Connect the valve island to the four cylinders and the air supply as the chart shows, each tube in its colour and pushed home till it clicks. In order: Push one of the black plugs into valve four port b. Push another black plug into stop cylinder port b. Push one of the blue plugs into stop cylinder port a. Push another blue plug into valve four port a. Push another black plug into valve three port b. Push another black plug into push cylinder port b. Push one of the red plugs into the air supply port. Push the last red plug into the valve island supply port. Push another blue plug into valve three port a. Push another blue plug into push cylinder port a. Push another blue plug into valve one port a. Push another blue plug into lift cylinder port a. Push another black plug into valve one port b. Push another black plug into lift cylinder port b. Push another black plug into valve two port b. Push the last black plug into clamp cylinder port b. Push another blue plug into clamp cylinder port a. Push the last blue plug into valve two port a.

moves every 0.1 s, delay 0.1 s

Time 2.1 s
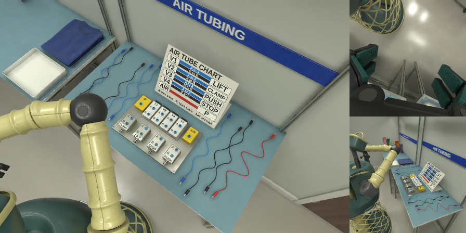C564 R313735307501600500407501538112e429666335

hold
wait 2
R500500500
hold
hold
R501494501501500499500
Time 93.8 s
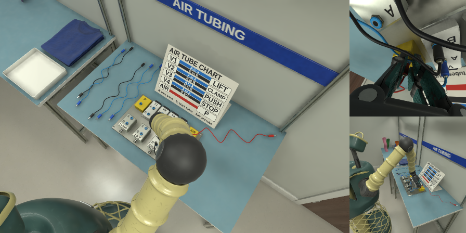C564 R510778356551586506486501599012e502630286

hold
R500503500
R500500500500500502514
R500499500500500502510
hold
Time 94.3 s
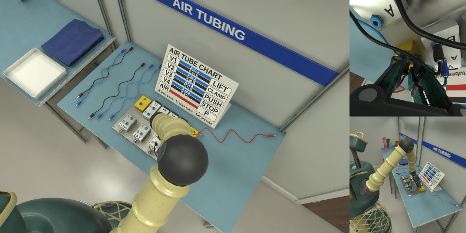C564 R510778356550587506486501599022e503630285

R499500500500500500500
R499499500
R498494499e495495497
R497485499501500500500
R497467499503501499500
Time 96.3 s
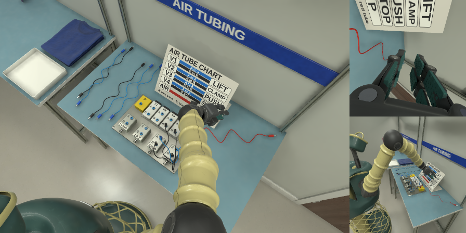C564 R554728364565565538564425519022e510618246

R553506506522522508500
R552508504522521507500
R550509503523521506500
R548511502524521504500
R545515501524521502500
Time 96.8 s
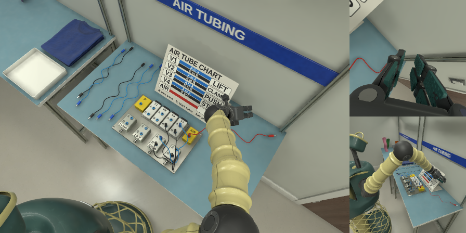C564 R579732365571559537570437467022e524628246

R542518500523522500500
R540522499523523498500
R538526499523523498500
R536532498522523498500
R535538497521523498516
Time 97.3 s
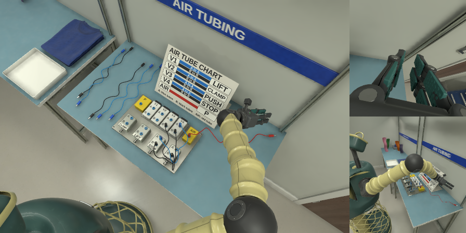C564 R604745365587544524541465416022e543649255

R532545497520522499500
R530549497519520500500
R526550496516516501500
R521548495513512502500
R515539497509507502500
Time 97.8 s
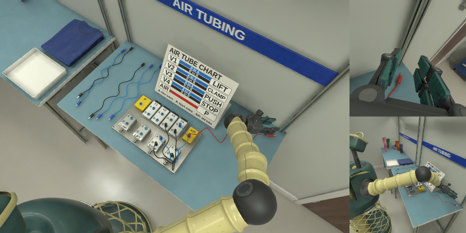C564 R619768363592539507511493401038e551667265

R510529498505503501500
R504516500
R501507500
R500501500500500500500
hold
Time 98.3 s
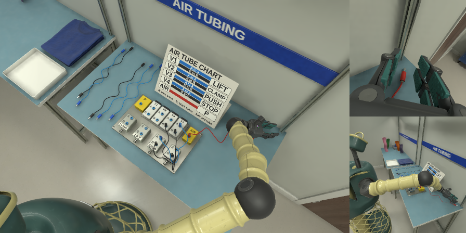C564 R623779362591540505506500400038e555677269

R499499500
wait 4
R499499500
hold
hold
R501504500500500500491
R503510499500501500489
R504516499
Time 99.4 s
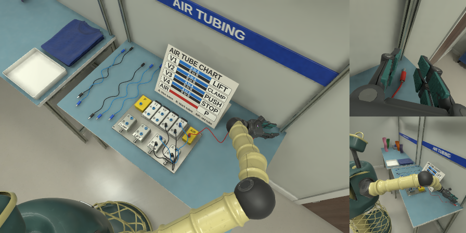C564 R623780362591540505505500400035e555679270

R504519499500501501496
R503518499
R501513500500500500500e499506507
R499510500
R498506501
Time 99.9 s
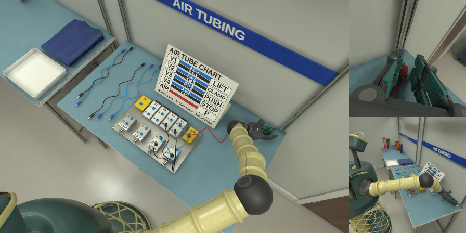C564 R625789361591541504504500400024e556683273

R499503500
R499501499500500500503
R499501499500500500476
hold
R500501500
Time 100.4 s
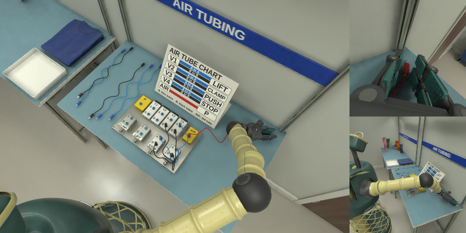C564 R625790361591540504504500400013e556684274

hold
hold
hold
R499494501
R498485501500499501500
R492467501499497504500
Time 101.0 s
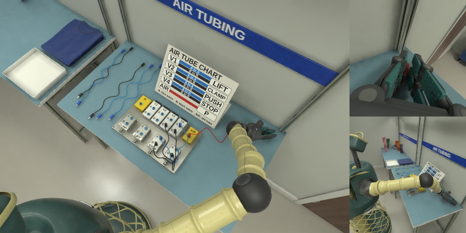C564 R625789362591541504504500400012e556682273

R484452503498496506500
R475444505496494509500
R469445507494492511500
R464449509494491512500
R460452510493490513500
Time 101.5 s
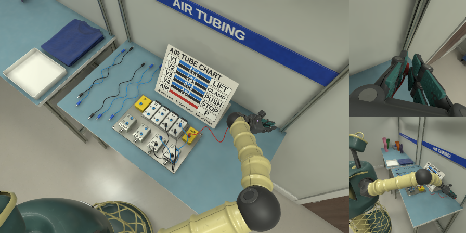C564 R615766364585552510514496401012e554668260

R455456512492489514500
R450461513491487514500
R447467514490486514500
R444473516490485513500
R442479517489484513500
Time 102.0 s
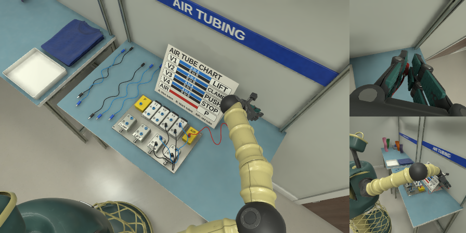C564 R590744370566573518538488408012e549655250

R440483517489483512500
R438487518489483512500
R438490519488482511500
R438494520488481510500
R438496520488480510500
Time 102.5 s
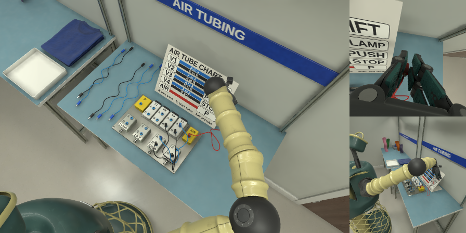C564 R559736380543589518567482428012e544651255

R438498520487480509500
R438499520487479509500
R439501520487478508500
R440502519486477507500
R440503519486477506500
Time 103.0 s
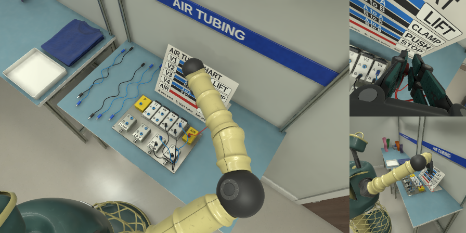C564 R527734391523597509591482463012e538651271

R440505519486477505500
R441506518486476504500
R442507516486475503500
R443509515486475502500
R443511513486475501500
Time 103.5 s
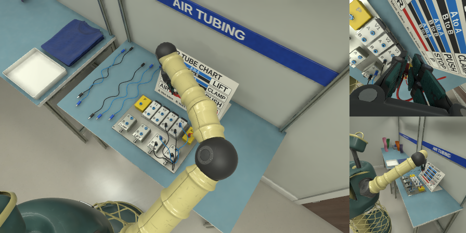C564 R495737401514598491599487511012e524656295

R444513512487475500500
R444515510489475499500
R445518508490475499500
R446522506490475498500
R451527504492477498500
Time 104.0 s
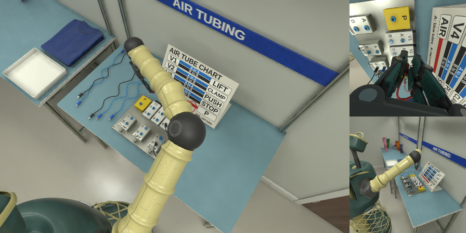C564 R465744408523594476582495557012e505662317

R458531502494480498500
R473529501496487499500
R485525500498493500500
R494516500
R499508499500499500500
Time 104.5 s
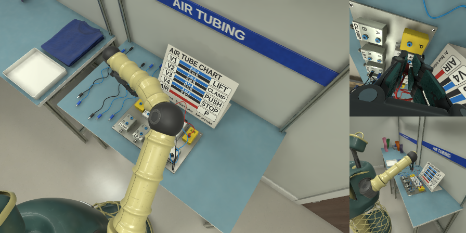C564 R446760409533591475560501580012e491671329

hold
hold
hold
hold
hold
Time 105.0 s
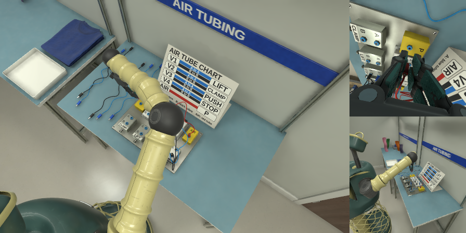C564 R446761409533591475560500580012e491671329

R500500500
hold
hold
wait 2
R500507500
R500514500
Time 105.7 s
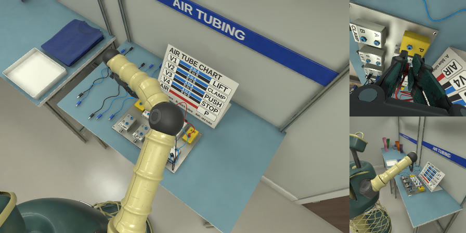C564 R446762409533591475560500580012e491672330

R500519500
R499519500499500500500
R499516500
R499511500
R500508500
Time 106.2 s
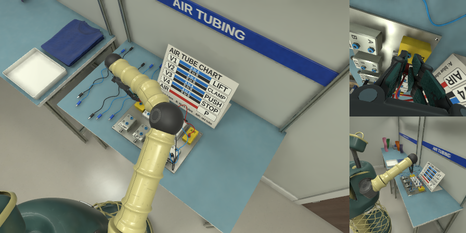C564 R446771409533591474560501580012e491676332

R500507499
R500506500
R500505500
hold
R500502499
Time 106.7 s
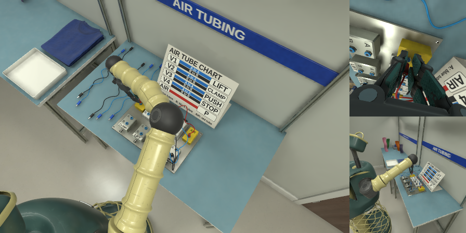C564 R446774409533591474560501580012e491678332

hold
hold
hold
R500504499
R500508499
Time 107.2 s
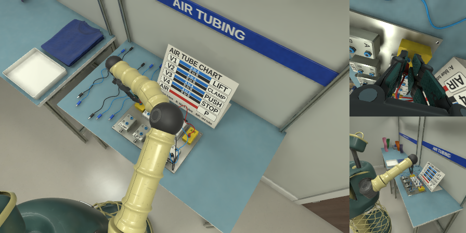C564 R446774409533591474560501580012e491678333

R500510499
R500510499
R500511499
R500510499
R500508499
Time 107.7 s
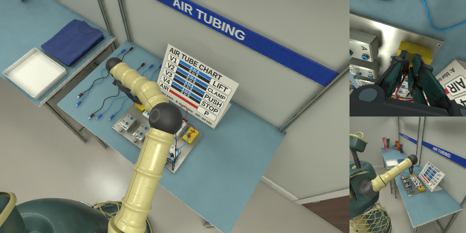C564 R446777409534590474560501580012e491679333

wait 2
R500504499
R500500499501500501514
R500500499500500501510
R500499500500501501500
hold
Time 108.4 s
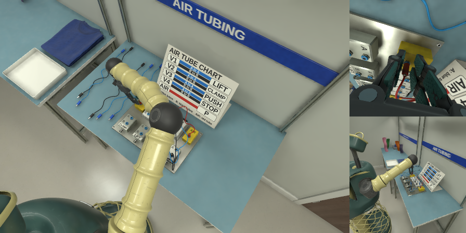C564 R446777409534590474560501580023e491679333

R500498500
R499494500
R497485501
R495468503501501500500
R495452504503503501500
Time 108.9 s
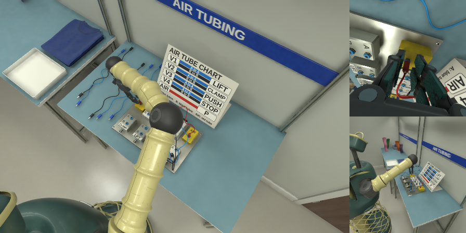C564 R446774410533591474561501580023e491678333

R499442501505507502500
R505440497507511502500
R514446492510517503500
R522454489512522504500e527467465
R529464488514525504500
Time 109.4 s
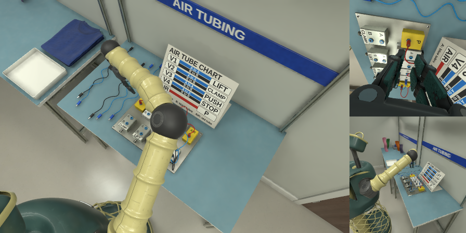C564 R447745409526594480573494568023e495663322

R532472489514527504500
R533481491514529505500
R535486493514530504500
R536490493513529503500
R535491492513529502500
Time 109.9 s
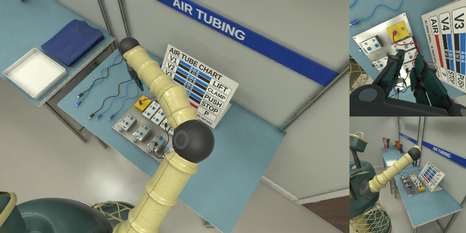C564 R464731403513599496597488520023e512650302

R535491490514529501500
R536490487514529500500
R536488485514530498500
R536486485513530497507
R535484485512530496500
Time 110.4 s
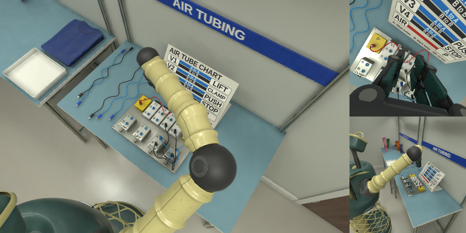C564 R484726397516598515592491463023e521641282

R534484485511529496500
R531486488511528496500
R528491491510525496500
R519503495506518497500
R510513498503511498500
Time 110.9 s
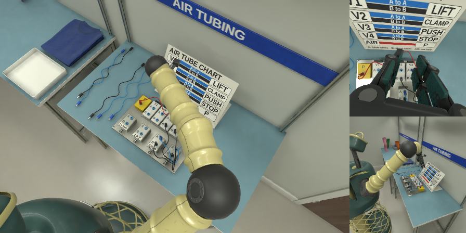C564 R502719389532592523560499420030e518631267

R504514500501505499500
R501508500
R500502499500500499500
hold
hold
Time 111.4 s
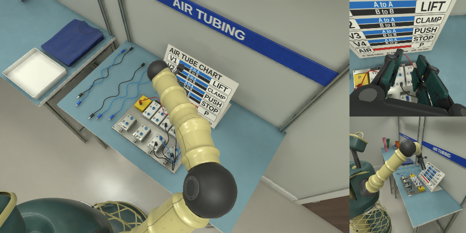C564 R505724389536590522551500414030e516630268

hold
B500500501
R499500500 B500500509
B500500523
R498501502500500500500 B500500539
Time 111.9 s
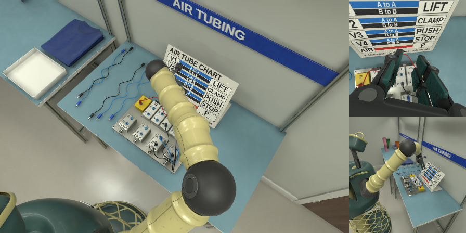C564 R500724392536591523554500416030e515630273

B500500553
R497500501 B500500562
B500500567
R498499500 B500500568
B500500564
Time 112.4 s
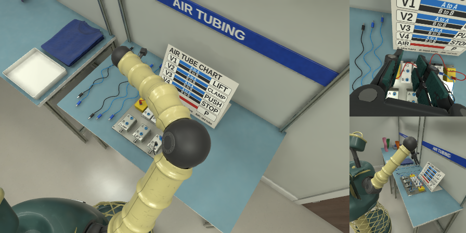C564 R463724412530591530570500429030e505630295

B500500556
R501500499 B500500542
R502499499 B500500527
B500500511
R503499499
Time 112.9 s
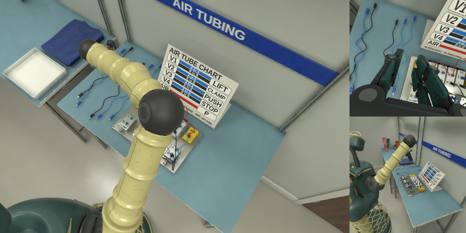C564 R432724422525590534580500441030e490630316

R502500499
hold
hold
hold
hold
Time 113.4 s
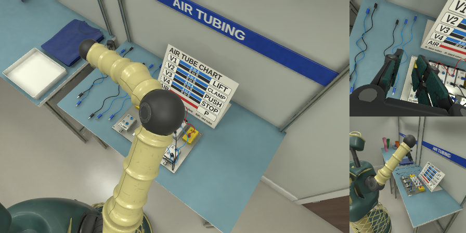C564 R433724422525591534580500441030e490630315

R500493500
R502489503501500499500
R510498513506498495500
R518512525511496492500
R523527533513496491500
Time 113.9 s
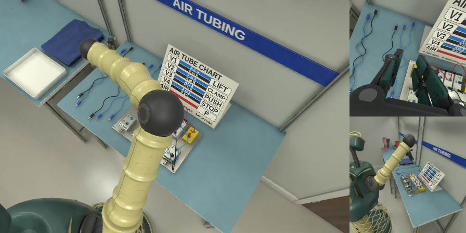C564 R436723426528587540582500442030e490629315

R526536537513496490500
R527537539513497490500
R527534541513498491500
R529531541514500491500
R531530541515501491500
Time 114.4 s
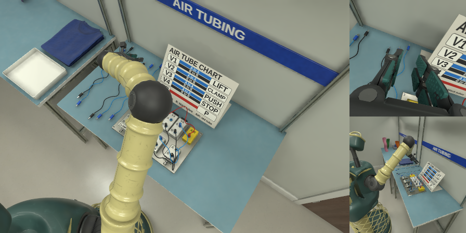C564 R453742448541568561584498445030e480636328

R531531540515503492500
R530534538514504493508
R526538536512503493500
R522542533510502494500
R518544528508501495500
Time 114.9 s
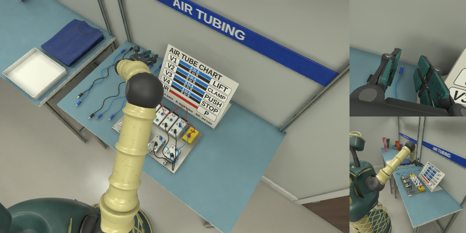C564 R468762468553547571580500440038e475654346

R513543522506500496500
R509535515
R506526510502500499500
R504515505
R501507502
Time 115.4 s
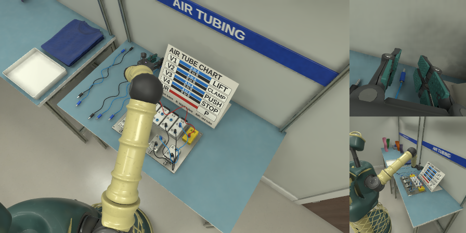C564 R473778476555541573580500440038e474668356

R500502500
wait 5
R499499500
hold
R499499500
hold
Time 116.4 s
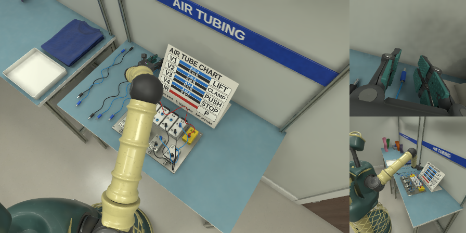C564 R473779476554541573580500440038e474670356

hold
R501505501500500500492
R503511502500500500490
R504517502
R505520502500500499497e497513507
R503518502e496513507
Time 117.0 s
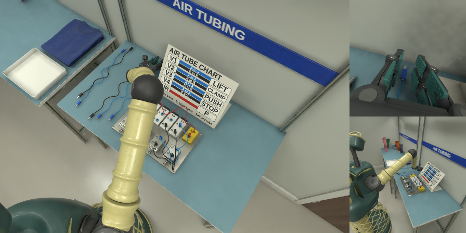C564 R475786477555541573580500440024e474674359

R500515501e498510505
R500510500e499507503
R500506500
hold
R499502499499500500497
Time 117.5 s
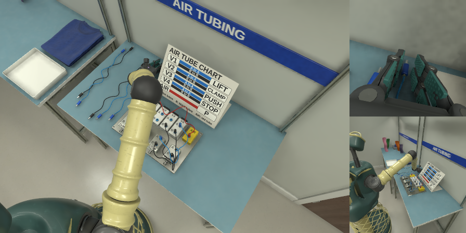C564 R476790478555540573580500440024e473678361

R499502499499500501508
R499503499499500501490
R500502499499500500490
R500503499500500500478
hold
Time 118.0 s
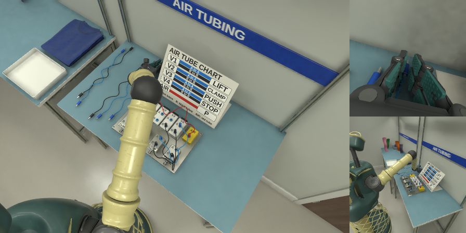C564 R476790478555540573580500440013e473678361

hold
hold
R499502500
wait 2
R499496499
R498486498
R495466493498499500500
R492450487497498501500e504458478
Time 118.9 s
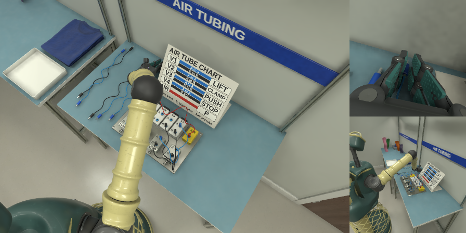C564 R475788477555540573580500440012e473676360

R490442480496498501500e505450471
R488442476494498501500e506450467
R488444472493498502500e507451463
R489445468492499503500e508452460
R491448463491500505500e511455457
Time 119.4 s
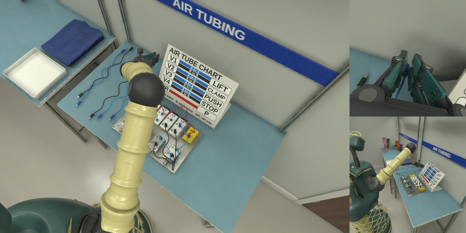C564 R469757465550549571583497444012e477646339

R494452458489501506500
R498458453487502508500
R503463449485504510500
R509471445483507512500
R513478443481509513500
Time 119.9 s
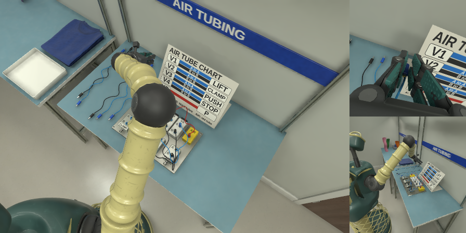C564 R467735443544567560582497443012e487631319

R517484442480511515500
R522488443479513515500
R525492444479515516500
R527495445479517517500
R528499448479518518500
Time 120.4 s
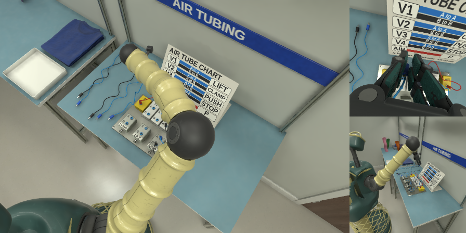C564 R478727409528594520567496426012e514632295

R529503450479519519500
R529512456481518521500
R528522463484516522500
R525536472488513523500
R519546482493509522500
